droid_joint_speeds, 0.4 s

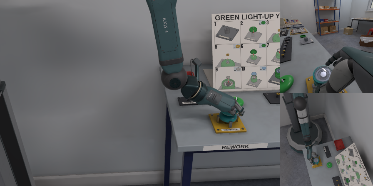R joints 11 100 70 -44 56, 673 -77 63, 54 41 -73, 61 -79 1, 43, tips 15 7 124, 15 86 125, 6 44 66. Torso joints 938. Camera 263 -808 627, 14 83 -53, 98 -17 -2

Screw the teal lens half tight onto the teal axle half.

[-0.04, -0.24, -0.12, 0.95, -1.42, 0.54, 0.000, 0.000, 0.000, 0.000, 0.000, 0.000, 0.000, -0.001, 0.011, 0.000]
